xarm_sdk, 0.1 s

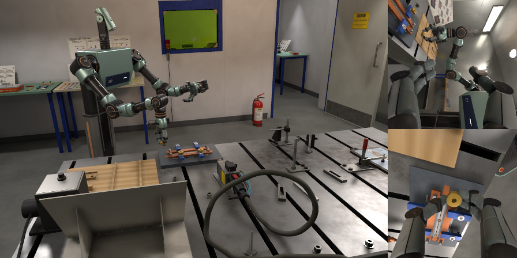R 596 -214 102, -1 0 -100, -83 55 1, 20, tips 0 -17 145, 12 19 147, -12 20 146. L 546 144 295, -6 -100 -4, -7 -3 100, 64, tips 0 41 146, 12 -40 147, -12 -40 147. Base. Camera 1455 -1427 707, -45 83 -34, 88 47 -4
right.set_servo_cartesian([595.6, -213.9, 102.3, 179.5, -0.1, -123.7])
right.set_gripper_position(132)
right.move_thumb(0.0, -17.1, 145.2)
right.move_index(11.5, 19.4, 146.5)
right.move_middle(-11.5, 19.7, 146.0)
left.set_servo_cartesian([546.2, 144.2, 294.9, 92.3, -4.0, -3.8])
left.set_gripper_position(432)
left.move_thumb(0.0, 41.2, 145.7)
left.move_index(11.5, -39.9, 146.6)
left.move_middle(-11.5, -39.9, 146.6)
base.move(0.0, 0.0, 0.0)

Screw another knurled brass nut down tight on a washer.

right.set_servo_cartesian([615.5, -158.7, 101.6, 179.8, 0.0, -109.0])
right.set_gripper_position(32)
right.move_thumb(0.0, 3.2, 135.9)
right.move_index(11.5, 1.5, 140.1)
right.move_middle(-11.5, 4.2, 140.6)
left.set_servo_cartesian([546.1, 144.1, 294.9, 92.2, -3.9, -3.8])
left.set_gripper_position(431)
left.move_thumb(0.0, 40.7, 145.3)
left.move_index(11.5, -39.7, 146.8)
left.move_middle(-11.5, -39.7, 146.8)
